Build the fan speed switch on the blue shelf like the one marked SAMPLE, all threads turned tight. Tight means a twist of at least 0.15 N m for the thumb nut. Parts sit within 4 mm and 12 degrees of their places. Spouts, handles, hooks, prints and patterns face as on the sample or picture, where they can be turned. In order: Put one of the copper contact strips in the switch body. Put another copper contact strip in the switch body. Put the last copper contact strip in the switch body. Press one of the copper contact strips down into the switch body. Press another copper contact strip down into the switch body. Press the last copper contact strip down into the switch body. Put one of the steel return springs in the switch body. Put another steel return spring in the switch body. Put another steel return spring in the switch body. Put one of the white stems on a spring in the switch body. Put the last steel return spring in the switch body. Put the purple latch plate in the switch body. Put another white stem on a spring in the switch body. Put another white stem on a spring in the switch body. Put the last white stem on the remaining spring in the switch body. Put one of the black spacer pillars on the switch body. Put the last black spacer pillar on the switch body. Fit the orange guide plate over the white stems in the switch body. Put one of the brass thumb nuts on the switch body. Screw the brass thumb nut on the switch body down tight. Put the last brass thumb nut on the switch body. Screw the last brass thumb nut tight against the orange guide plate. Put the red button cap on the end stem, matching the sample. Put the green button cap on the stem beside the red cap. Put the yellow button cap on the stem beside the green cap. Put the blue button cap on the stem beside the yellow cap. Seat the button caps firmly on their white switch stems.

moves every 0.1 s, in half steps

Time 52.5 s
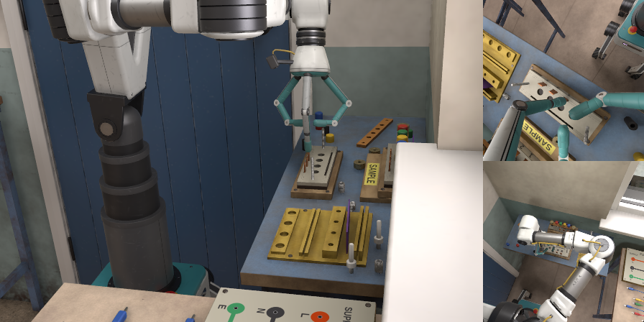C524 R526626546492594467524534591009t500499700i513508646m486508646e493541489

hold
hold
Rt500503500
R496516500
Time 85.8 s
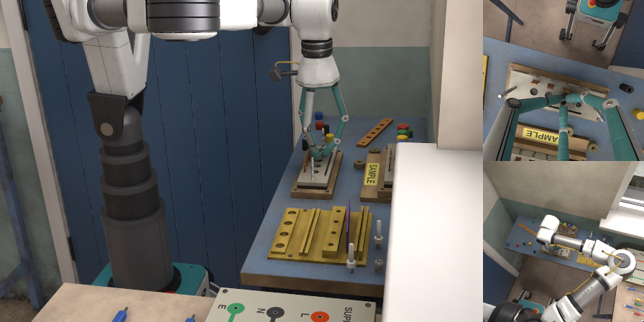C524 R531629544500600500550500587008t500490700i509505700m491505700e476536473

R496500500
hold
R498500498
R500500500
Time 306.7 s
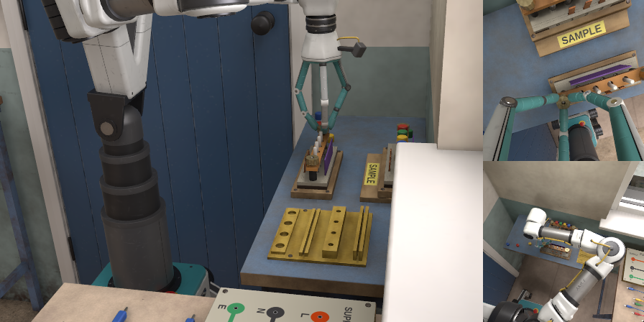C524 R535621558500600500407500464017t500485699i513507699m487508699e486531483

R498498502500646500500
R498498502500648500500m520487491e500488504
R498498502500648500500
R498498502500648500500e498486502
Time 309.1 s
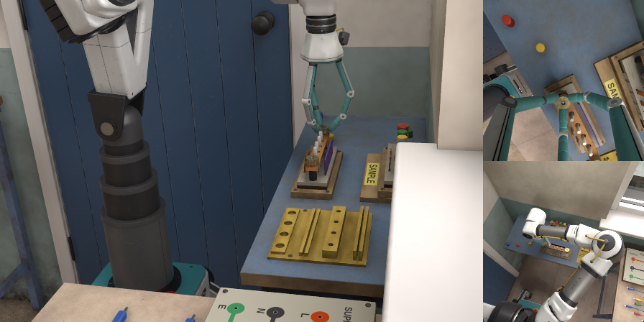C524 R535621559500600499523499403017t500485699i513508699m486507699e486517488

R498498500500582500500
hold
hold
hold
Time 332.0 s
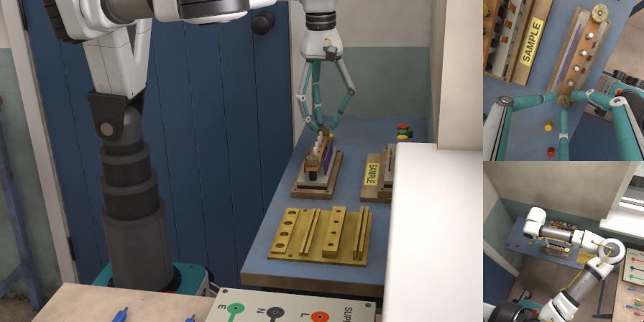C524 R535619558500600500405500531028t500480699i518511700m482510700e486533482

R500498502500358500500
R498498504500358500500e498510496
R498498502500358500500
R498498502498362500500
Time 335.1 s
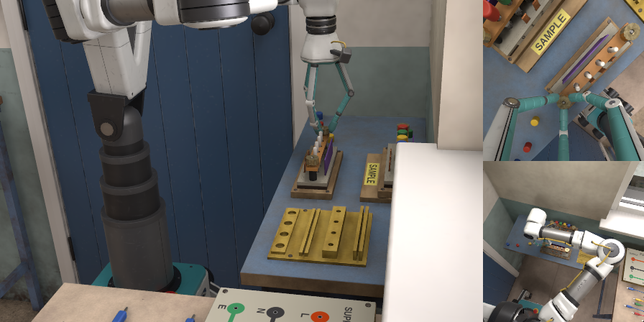C524 R535621558500600500401500514018t500486701i513508701m486508701e486535482

R498500502500636500500
R498500502500636500500e500494502
R498500502500636500500
R498498502500630500500
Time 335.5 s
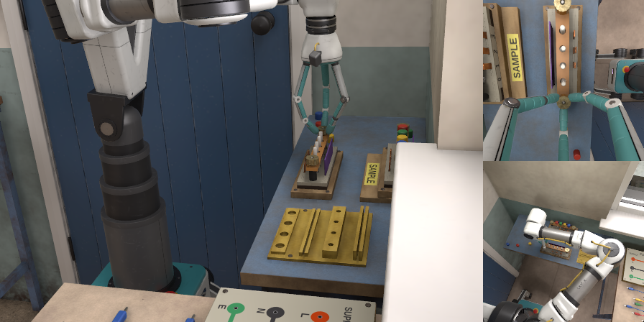C524 R535621558500600500437500577018t500486701i513508701m486508701e486534482

R498498502500596500500
hold
hold
hold
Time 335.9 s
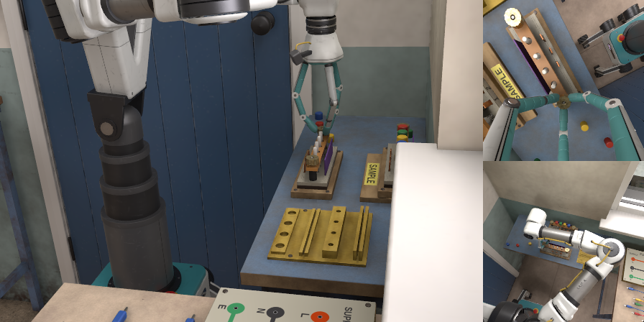C524 R535621558500600500472500596018t500486701i513509701m486508701e486533482

hold
hold
R500500504500538500500e498496498
R500500504500578498500
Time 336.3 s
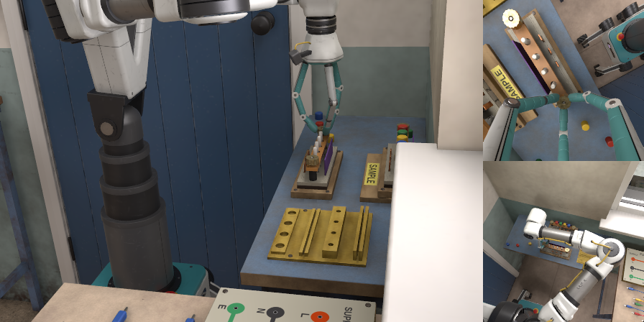C524 R535621558500600500477500597018t500486701i513508701m486508701e487533482

R500500502500610498500
R500500502500622498500e498492500
R500500502500626500500
R500500504502626500500
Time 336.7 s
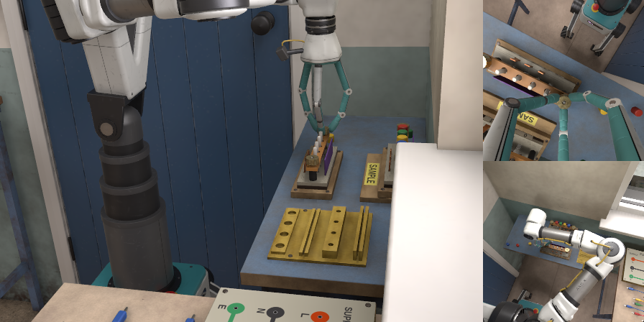C524 R535621558501600499530500595018t500487701i514508701m486508701e487532483

R500498504502628500500e498494500
R500498502502628500500
R500498502500628500500
R500500502500628498500e498488502
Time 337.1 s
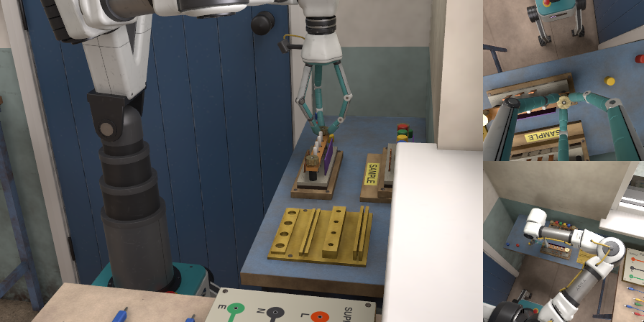C524 R535621558500600500589500547018t500486701i513508701m486508701e486531483

R500500502500628498500
R500500502500622498500
R500498502500588500500
R502498502500552500500
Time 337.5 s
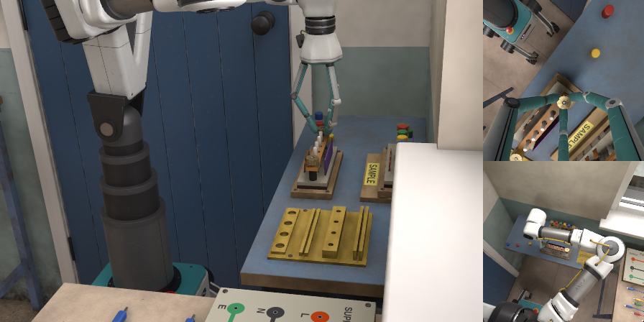C524 R535621558500600500599500484018t500486701i514508701m486508701e486529483

hold
hold
hold
hold
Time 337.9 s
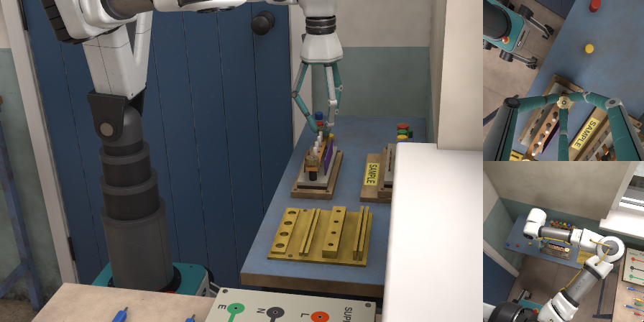C524 R535621559500600500596500474018t500486701i514508701m486508701e487529484

R500500502500536498500
R500500502500572498500e498496500
R500500502500604498500
R502498500500616500500
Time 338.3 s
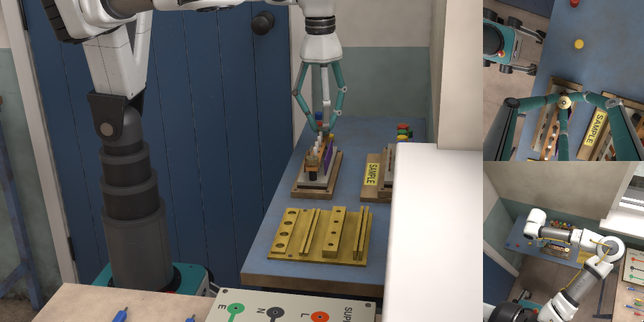C524 R535621559500600500585500447018t500486701i514507701m486508701e486528484

R502500500500622500500e500490504
R502500500500622500500
R502498500500624498500
R502498500500618498500t500504498i493499498m504496498
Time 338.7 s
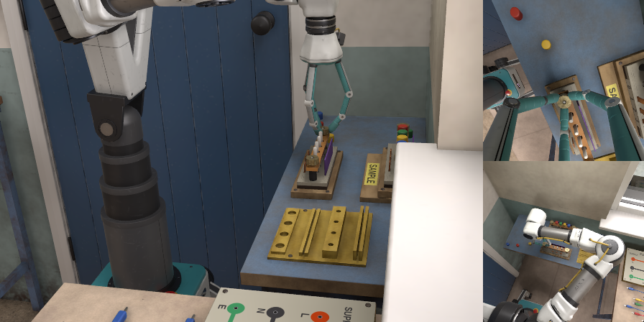C524 R535621559500600500534500406018t500486701i515506701m488509701e486527484

R502498500500586498500t500507496i487499496m506492496
R502500500500550500500t500510495i481500494m507488495
Rt500515494i476501493m508483494
Rt500519494i475502493m510479493
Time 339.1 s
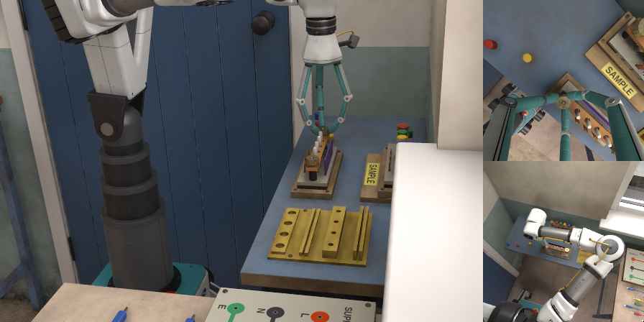C524 R535622559500600500498500400018t500485700i514504700m488511700e486526484

Rm510477493
hold
Rt500503500i497500500m503497500
Rt500501500i499500500m502499500
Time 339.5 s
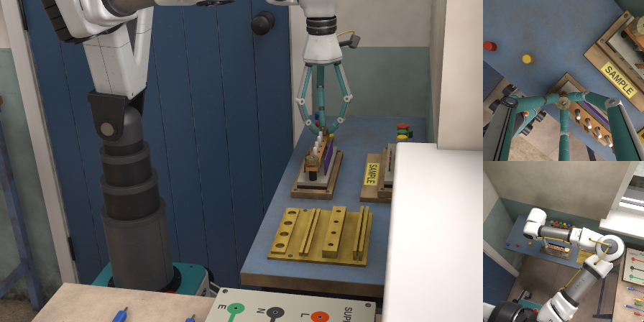C524 R535621559500600500497500400018t500485700i514506700m487510701e486526484

Rt500500499i501500500m500501500
Rt500500499i500501499m499500499
R498498502498498500500t500499499i500502499m498500499
R498490502498486500500t500499500i501503500m497501500e498490500
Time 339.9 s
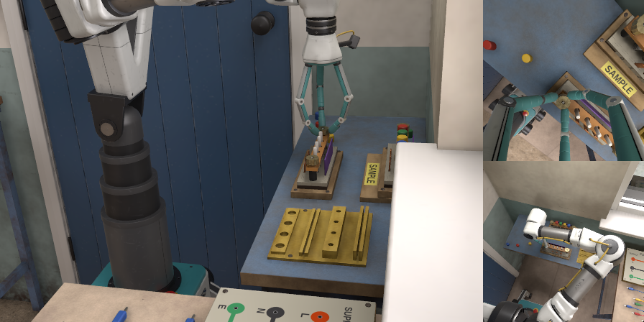C524 R535622558500600500497500400022t500482700i516505700m486511700e486526484

R498482502500468500500t500496500i504505500m496502500
R500482502500434500500i503504500m497500500
R500488502500400500500i501503499
R500496502500376500500t500500499m499498499e500514496
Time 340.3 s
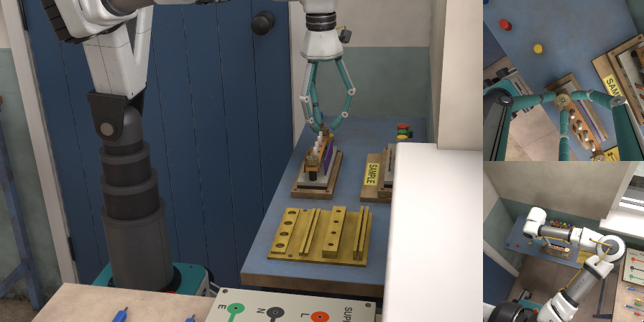C524 R535619558500600500534500406030t500479700i518510700m482511700e486526484

R500498504500364500500t500501500
R498498504498360500500t500501500
R498498502498360500500e500512496
R498498502498358500500
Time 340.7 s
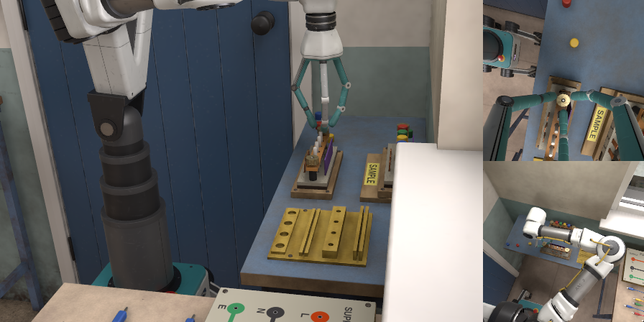C524 R535619558500600499589499455029t500480700i518510699m482510699e486528484

R498498502500358500500
R498498504500358500500e496512492
R498498502500358500500
R500498502498358500500
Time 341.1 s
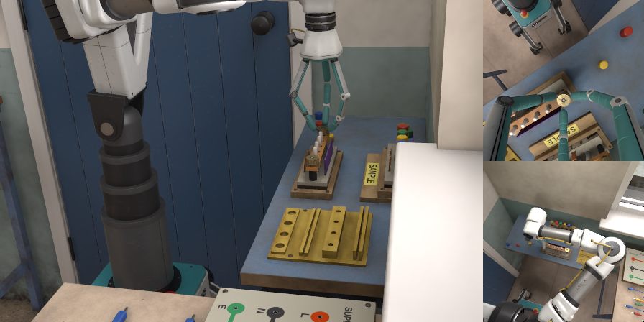C524 R535619558501600500595499531029t500480700i518510699m482510699e486529483

R498498502498358500500e500510498
R500498502498358500500
R500498502498358502500
R498498502498358502500
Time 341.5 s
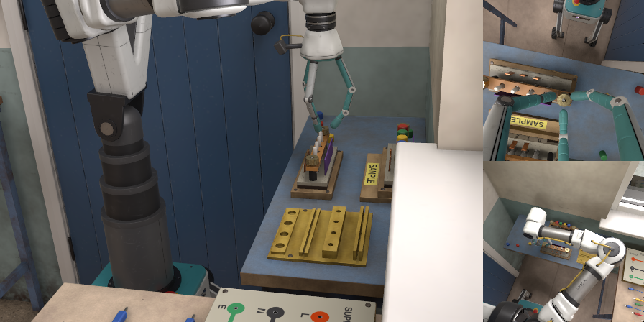C524 R535619558500600500546500589029t500480700i518510699m482510699e486531483

R498498502498358500500e500510498
R498498504500358500500
R498498504500358500500
R498498502498358500500e498510496
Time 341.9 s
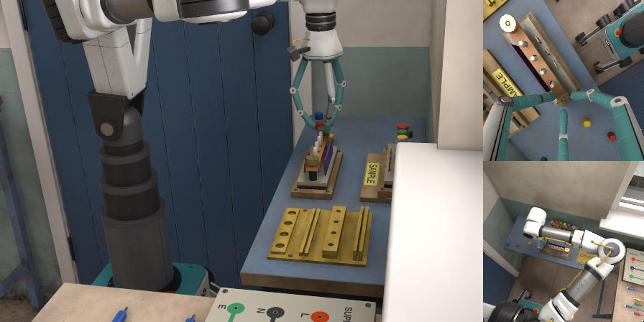C524 R535619558500600500471500596029t500480700i518510699m482510699e486533482

R500498502498358500500
R500496502498358500500
R498498504500358500500e498510496
R498498502500358500500
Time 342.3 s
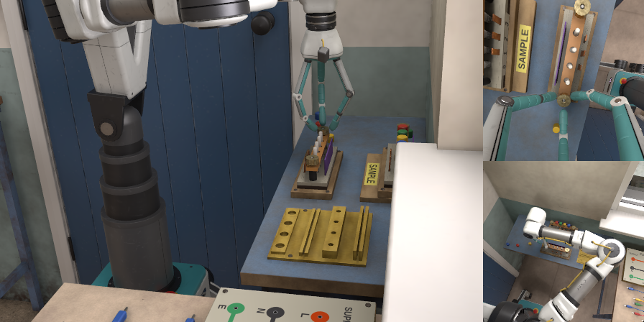C524 R535619558500600500417500556029t500480700i518510699m482510699e486534482

R498498502498358500500
R498498502498358500500e498510496
R498498502498358500500
R500498502498358500500
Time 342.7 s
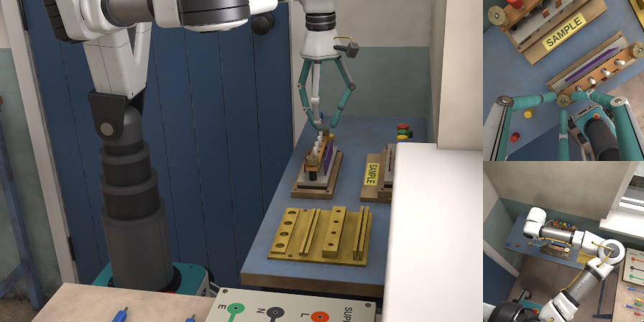C524 R535619558500600500404500473029t500480700i518510699m482510699e486536482

R500500502500364500500e498504498
R500506502500388500500
R498512504500418500500
R498510504500452500500
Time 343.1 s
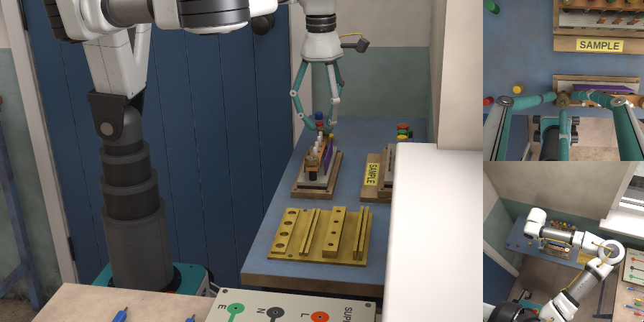C524 R535621558501600500435500424029t500480700i518510699m482510699e486536482

hold
R498502502
hold
hold
hold
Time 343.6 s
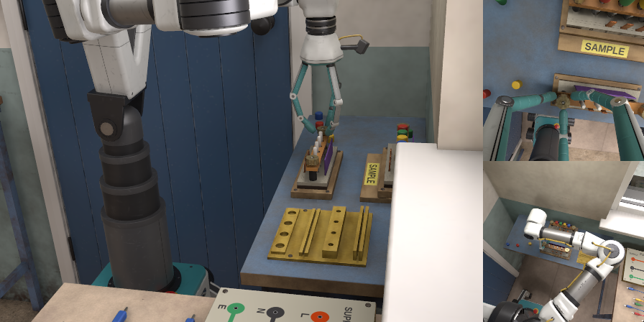C524 R535621558500600500440500420029t500480700i518510699m482510699e486537481

Rt500510500i491495500m508495500
hold
Ri493496500m507496500
Rt500512498i493496499m509495499
Rt500516496i489493498m513493498
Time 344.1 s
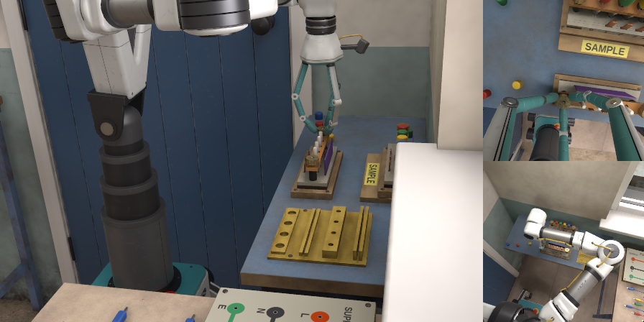C524 R535621559501600500440500420020t500484701i513508700m486508701e486537482

Rt500519494i487491497m514492497
Rt500521492i485490495m517490494
Ri482488493m518489493
Ri483488493m518488493
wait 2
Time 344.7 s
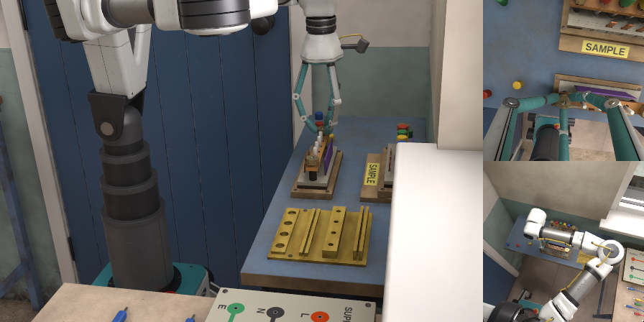C524 R535621559501600500440500420018t500486701i513508701m486508702e487537482

R498500500500544500500
R498500500500588500500
R498500500500624500500e498498498
R498500500500638500500
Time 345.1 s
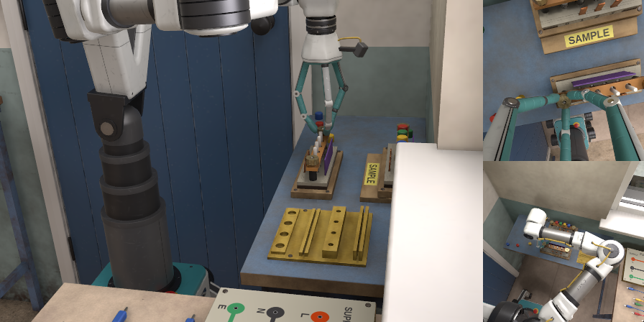C524 R535621559500600500416500445017t500486700i515504701m489511701e487537482

R498500500500644500500
R498500498500640500500e500494502
R498498496500604500500
hold
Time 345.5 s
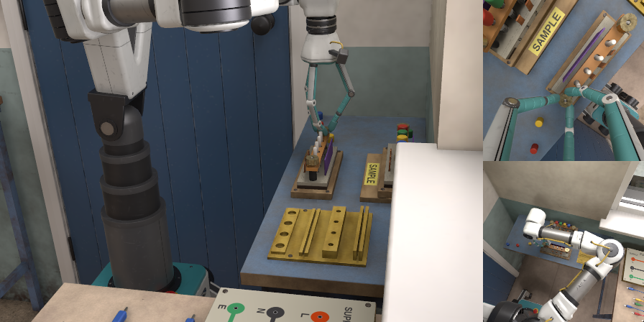C524 R536621559501600500401501514018t500488700i519498701m497515700e487536482

hold
Rt500502499i487510498m491488499
R494498494498506500500t500503499i484509496m489489498
Rt500505499i483508496m488490498
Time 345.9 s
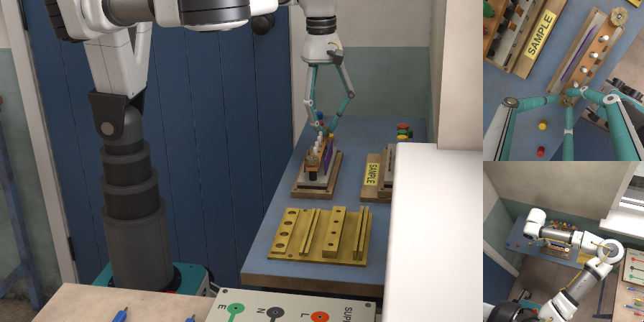C524 R536621559501600500403501524019t500486700i518499700m493514699e486536482

Rt500508498i480506495m491488498
Rt500511497i478504494m494486498
Rt500495499i488506496m495496499
Rt500492498i492508497m498506500
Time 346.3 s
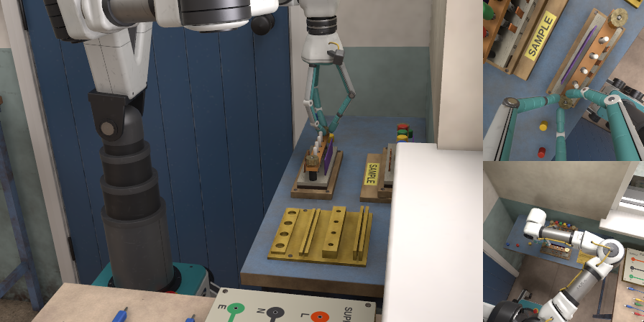C524 R536622558501600499403501525020t500485700i515501699m482504698e486536482

Rt500493497i496509497m501517500
Rt500490500i504510500m503516501
Rt500495502i512505502m507514501
Rt500498502i511498503m503499501
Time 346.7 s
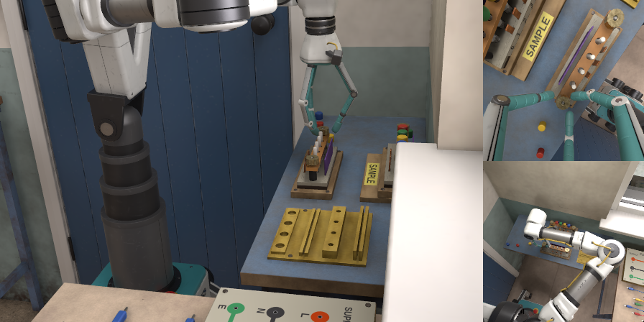C524 R535621558501600500403501525037t500475699i521510699m486523699e486536482

Rt500503501i502497502m500492501
Rt500504500i496499500m497489500
Ri494501499m497493500
Rm498496500
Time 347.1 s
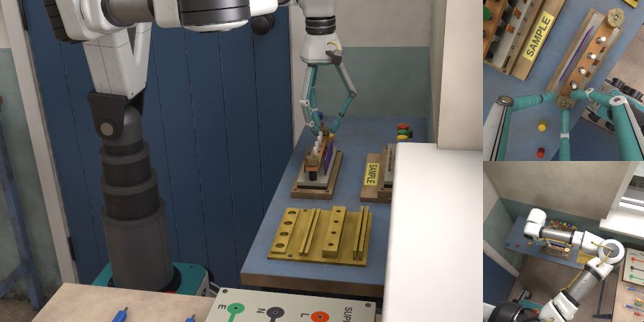C524 R535621558501600500403501526028t500479700i519509700m484511699e487536482

Ri498501500
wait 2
R498482504
R500466510500504500500
R501460528500512500500
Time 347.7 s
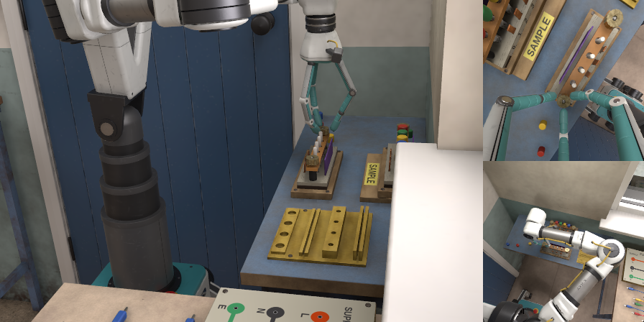C524 R535620559501600500403501526027t500480700i517510700m483510700e487535482

R503466552500522500500
R504490582500538500500
R507510608500550500500e562498578
R509526628500560500500e572504596
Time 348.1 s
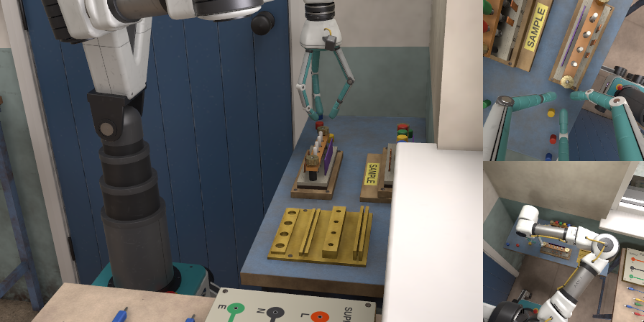C524 R536617569501600500409501542027t500480700i517510700m483510700e493533489

R508534640500566500500e573510608
R508538644500568500500e569514614
R508538642502568500500
R507540628502560500500
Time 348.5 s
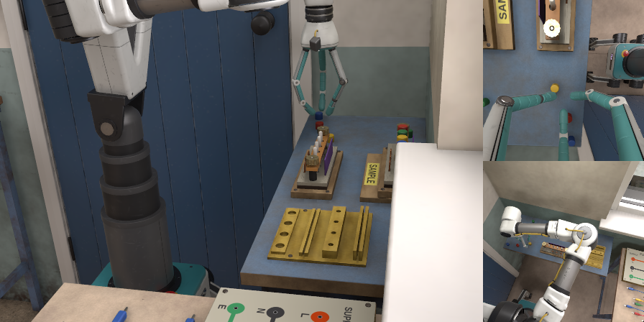C524 R538623591500600499430501572027t500480700i517510700m483510700e504534508

R505540608502550498500
R504542576500534498500
R503540546500522498500
R499530522
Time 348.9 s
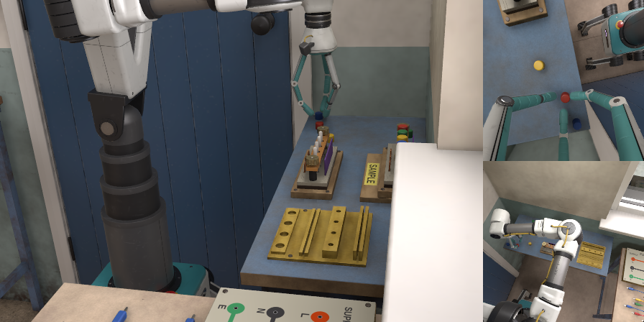C524 R539629605500600499448501586027t500480700i517510700m483510700e510539520

hold
R498506502
hold
hold
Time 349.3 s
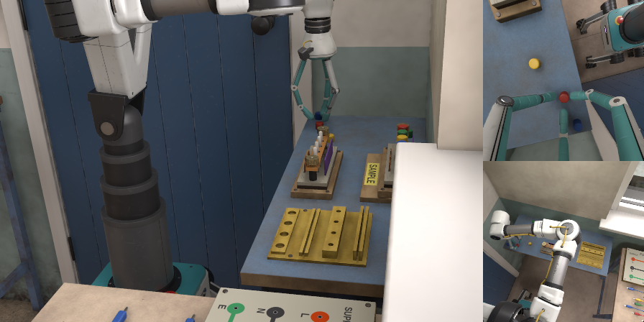C524 R539632606500600499450501587027t500480700i517510700m483510700e510540521

hold
R498508502
R498518502
R498526502
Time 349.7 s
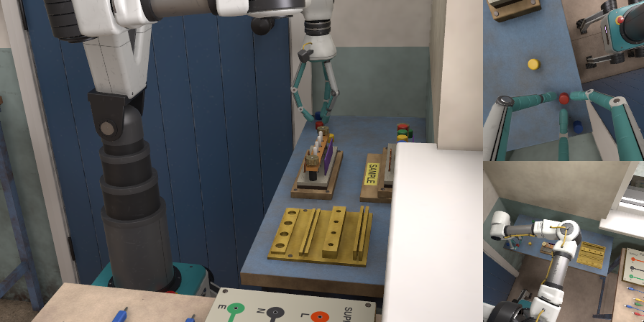C524 R539633606500600499450501587027t500480700i517510700m483510700e510541521

R498526504
R498518504
R498510502
hold
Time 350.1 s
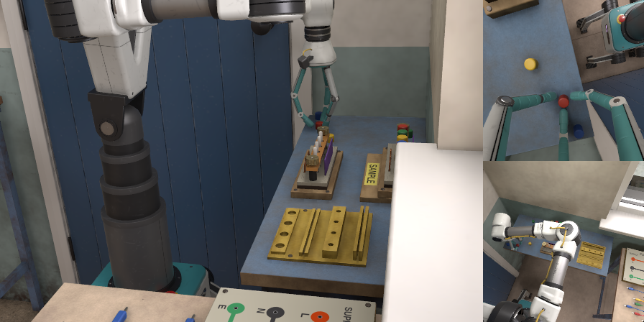C524 R539636606500600499450501587027t500480700i517510700m483510700e510543521

hold
hold
Rt500507500i494497500m506496500
hold
hold
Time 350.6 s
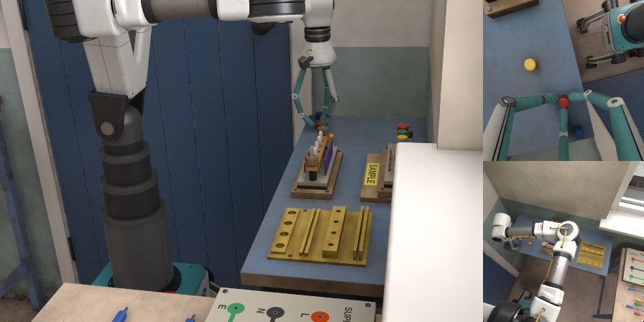C524 R539637606500600499450501587018t500485700i514508700m487508700e510543521

Rt500502500i497499500
Rt500504499i495498499m503498499
Rt500505498i494497498m505498498
Rt500506498i493496497m506497498
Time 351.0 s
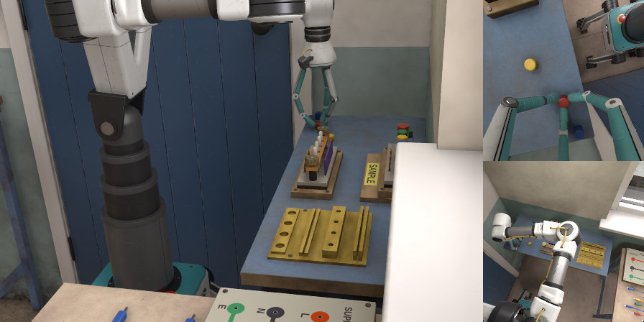C524 R539637606500600499450501587016t500486699i513508700m487507700e510543521

Rt500506498i492495497m508496498
Ri491494496m508495497
Rm510495497
hold
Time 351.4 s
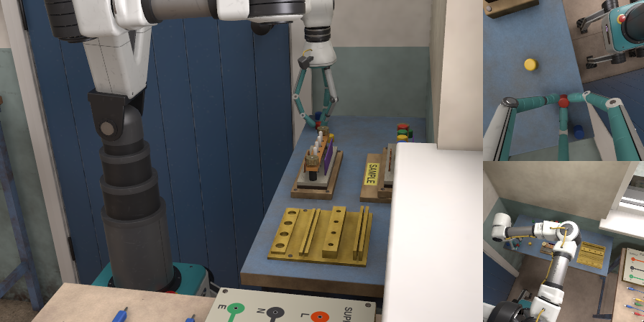C524 R539637606500600499450501587015t500487699i512507700m488507700e510543521

hold
R498482500
R498464496e494474488
R497444476
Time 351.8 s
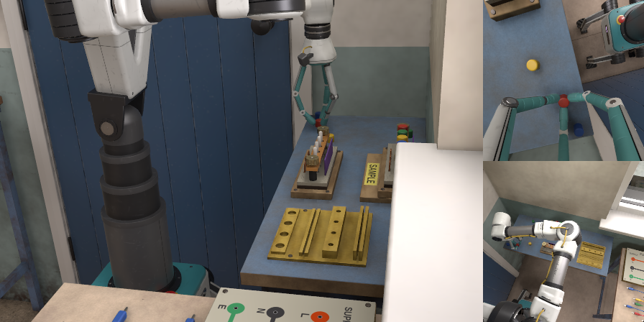C524 R539634605500600499450501587015t500487699i513507700m488507700e510542521

R493434452500502500500
R490436420500506500500
R487442392500508502500
R485448374500508502500e441470386
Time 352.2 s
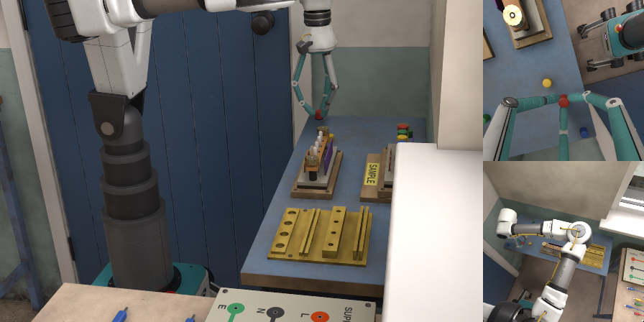C524 R537624592500600500452500588015t500487699i513507700m488507700e506536510

R483450368500510500500e431474382
R484452366500510500500e425474388
R484452366500510500500e419480392
R485454368498508502500e417480400
